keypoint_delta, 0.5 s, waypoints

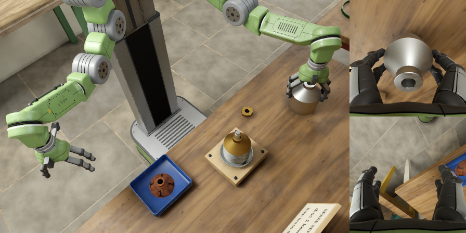R -453 785 387, 0 100 0, 100 0 9, 126, tips 18 -74 147, 18 74 147, -18 74 147, -18 -74 147. L 377 870 672, 0 100 0, 96 0 -27, 96, tips 19 57 147, 18 -54 146, -18 -55 146, -18 56 146. Base. Camera 943, -11 81 57, 99 14 0

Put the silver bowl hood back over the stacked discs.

R501500499499500499498501503t500500500i500500500m500500500r500500500 L501490499480500506518499496t500472499i500541495m500542495r500457495 B500500500
